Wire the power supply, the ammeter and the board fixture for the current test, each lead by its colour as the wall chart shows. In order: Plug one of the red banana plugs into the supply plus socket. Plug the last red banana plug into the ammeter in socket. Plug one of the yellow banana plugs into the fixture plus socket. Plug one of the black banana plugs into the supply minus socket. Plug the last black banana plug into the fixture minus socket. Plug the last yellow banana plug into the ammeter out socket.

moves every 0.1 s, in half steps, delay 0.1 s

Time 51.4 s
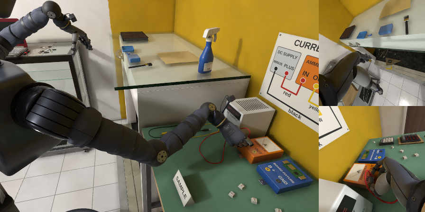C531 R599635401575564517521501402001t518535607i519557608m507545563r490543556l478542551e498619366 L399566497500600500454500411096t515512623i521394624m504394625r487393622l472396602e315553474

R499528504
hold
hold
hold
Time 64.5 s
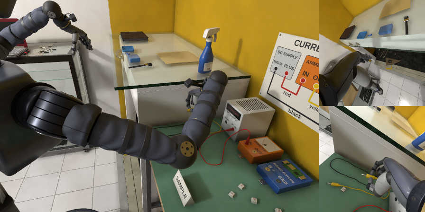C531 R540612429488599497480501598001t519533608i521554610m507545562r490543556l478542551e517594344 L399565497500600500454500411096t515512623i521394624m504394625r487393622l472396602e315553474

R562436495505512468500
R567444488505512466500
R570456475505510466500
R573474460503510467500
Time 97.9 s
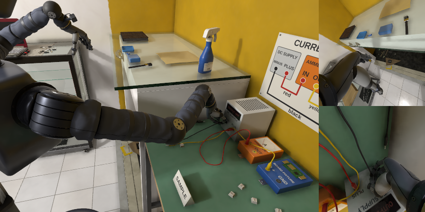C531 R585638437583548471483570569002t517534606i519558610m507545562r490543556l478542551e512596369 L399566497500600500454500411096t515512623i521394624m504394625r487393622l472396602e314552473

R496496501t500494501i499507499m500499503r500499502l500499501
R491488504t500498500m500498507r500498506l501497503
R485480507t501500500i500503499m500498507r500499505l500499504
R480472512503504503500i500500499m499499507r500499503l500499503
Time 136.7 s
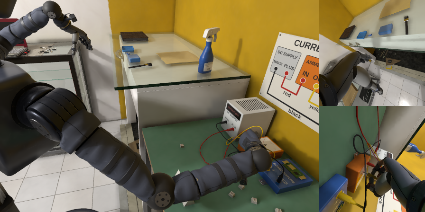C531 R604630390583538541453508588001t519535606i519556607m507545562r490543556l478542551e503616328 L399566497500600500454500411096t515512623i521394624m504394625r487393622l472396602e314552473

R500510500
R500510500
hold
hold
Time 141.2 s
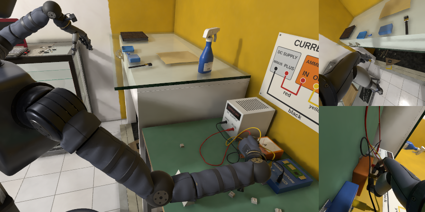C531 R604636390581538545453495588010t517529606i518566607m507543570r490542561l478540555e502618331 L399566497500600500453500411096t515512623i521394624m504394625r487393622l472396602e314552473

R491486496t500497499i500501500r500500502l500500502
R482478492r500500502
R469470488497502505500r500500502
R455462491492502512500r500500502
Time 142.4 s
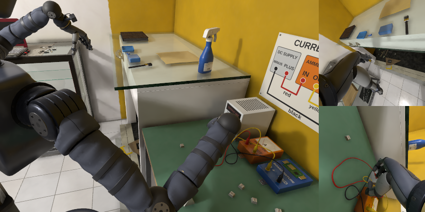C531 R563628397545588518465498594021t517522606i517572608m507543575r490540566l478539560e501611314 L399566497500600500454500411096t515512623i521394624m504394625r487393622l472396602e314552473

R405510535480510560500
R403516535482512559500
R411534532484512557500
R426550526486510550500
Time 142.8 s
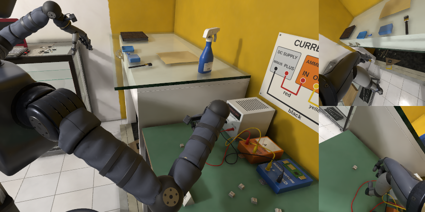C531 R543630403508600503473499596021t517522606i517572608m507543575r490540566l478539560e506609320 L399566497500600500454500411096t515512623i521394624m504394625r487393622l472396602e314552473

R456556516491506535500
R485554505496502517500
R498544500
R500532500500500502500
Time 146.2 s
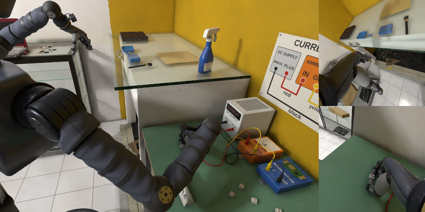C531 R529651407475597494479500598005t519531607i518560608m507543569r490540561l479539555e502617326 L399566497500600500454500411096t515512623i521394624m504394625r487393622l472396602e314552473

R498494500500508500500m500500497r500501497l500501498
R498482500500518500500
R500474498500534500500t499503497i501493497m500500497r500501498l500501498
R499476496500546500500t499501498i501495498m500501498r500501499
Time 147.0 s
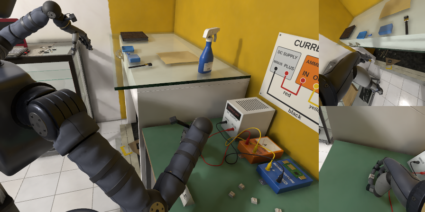C531 R528645406475597504518501598006t518531607i519559608m507544564r490542557l478541552e496619315 L399566497500600500454500411096t515512623i521394624m504394625r487393622l472396602e314552473

R493494487500552500500i501493496
R491496486500552500500t500505497r500501499
R491498486500554500500r500501499
R491498488500554500500m500501499
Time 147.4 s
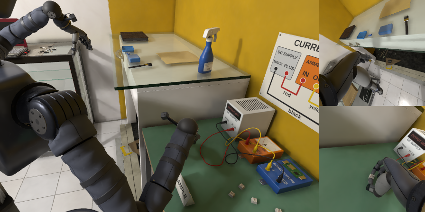C531 R527643404479597514556500583006t518531607i518560608m507544564r490542557l478541551e487623310 L399566497500600500454500411096t515512623i521394624m504394625r487393622l472396602e314552473

R491500488500552500500
R491502488498552500500
R491502488498554500500
R491500488500554500500
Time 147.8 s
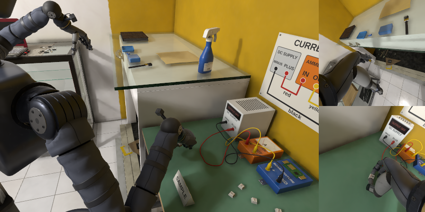C531 R525643401487597522587500549006t518531607i518560608m507545563r490543556l478541551e479630311 L399566497500600500454500411096t515512623i521394624m504394625r487393622l472396602e314552473

R489502488500552500500
R489504488498552500500
R492508490498554500500
R492510490498554498500
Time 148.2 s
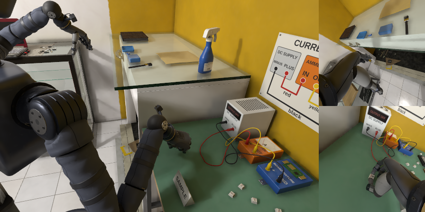C531 R524643398497596526600500509006t518531607i518560608m507545563r490543556l478541551e472636318 L399566497500600500454500411096t515512623i521394624m504394625r487393622l472396602e314552473

R492514491498552500500
R495516495498552500500
R497518497498550500500
R498520498500544500500
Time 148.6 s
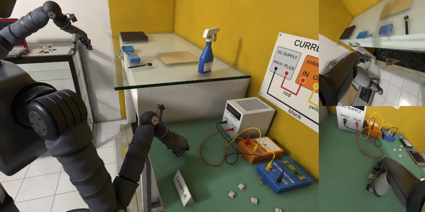C531 R522646396508597525595500468006t518531607i518560608m507545563r490543556l478541551e466641329 L399566497500600500454500411096t515512623i521394624m504394625r487393622l472396602e314552473

R498524500500530500500t498504497i501494497
R498524500498516500500t499502498i501495498
R500516498t499501498i501496498m500499502r500499501l501500501
R500506500m500499503r500499502l501500502
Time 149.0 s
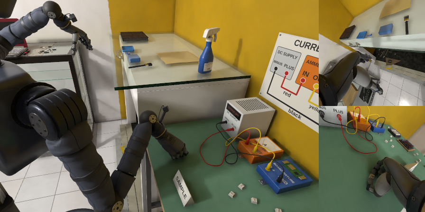C531 R522651396514597522584500446006t518531607i518560609m507545563r490543556l478541551e462644335 L399566497500600500454500411096t515512623i521394624m504394625r487393622l472396602e314552473

Ri501495497
Rt499502498m500500501
R500504500t499502499i500496498
Rt500501500i500498500
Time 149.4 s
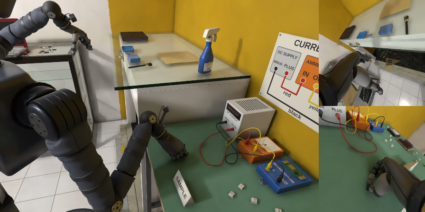C531 R522651396514597521584500446006t518531606i518560608m507544565r490542558l479541553e462644336 L399566497500600500454500411096t515512623i521394624m504394625r487393622l472396602e314552473

R500502500t500499500i500501500
Rt500497500i500502500
R500500500500500500500t500496501i500503500
R500498500i500503500
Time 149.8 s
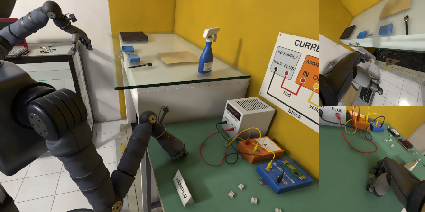C531 R522651396514597521584500446007t518530606i518560608m507544565r490542558l478541553e462644336 L399566497500600500454500411096t515512623i521394624m504394625r487393622l472396602e314552473

R500496500t500498500
R500486500i500501500
R502474500t500501499i500502500m500499502r500500502l500499501e504500518
R502458500m500499505r500500503e494504538
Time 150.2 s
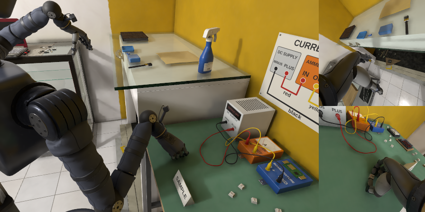C531 R522650396514597521584500446011t518527606i518563608m507544565r490542558l478541553e463644336 L399566497500600500454500411096t515512623i521394624m504394625r487393622l472396602e314552473

R500446502i499501500m500500506r500501503l501498503e495504550
R501426504m500500505r500500502l501498503e479502591
R503408505m500500504r500500502l501498503e458496638
R502400508500500500500r500500502l500500502e461476662
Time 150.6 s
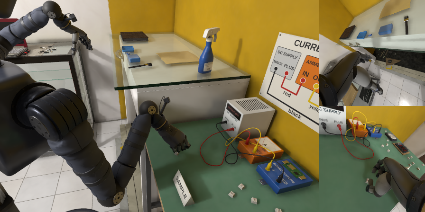C531 R523637396514597522584500446010t518529606i517565608m507544572r490542562l479539556e460644349 L399566497500600500454500411096t515512623i521394624m504394625r487393622l472396602e314552473

R502404510r500500502l500500502e478458652
R504424509e492454614
R506446509r500499501l500500501e502462573
R505472505r500499501l500501501e504478536
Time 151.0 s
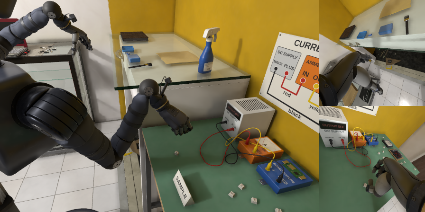C531 R523619398514597522584501446010t518529606i517565608m507543574r490542564l479538558e455637381 L399566498500600500454500411096t515512623i521394624m504394625r487393622l472396602e314552473

R502492502500500500500
Rr500499501
hold
Rr500499501
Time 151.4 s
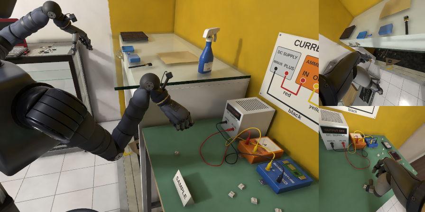C531 R524614398514597522584500446010t518529606i517565608m507543574r490541565l479539559e456634385 L399566497500600500454500411096t515512623i521394624m504394625r487393622l472396602e314552473

hold
hold
hold
hold
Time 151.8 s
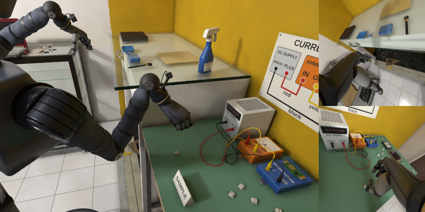C531 R524614399514597522584500446010t518529606i517565608m507543574r490540566l479539559e456634385 L399566497500600500454500411096t515512623i521394624m504394625r487393622l472396602e314552473

hold
hold
hold
hold
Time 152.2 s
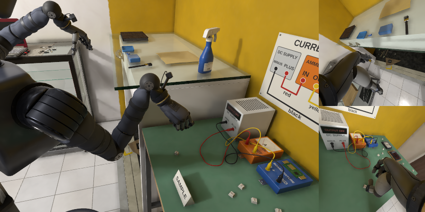C531 R524614399514597522584500446010t518529606i517565608m507543574r490540566l479539559e456634385 L399566497500600500454500411096t515512623i521394624m504394625r487393622l472396602e314552473

done
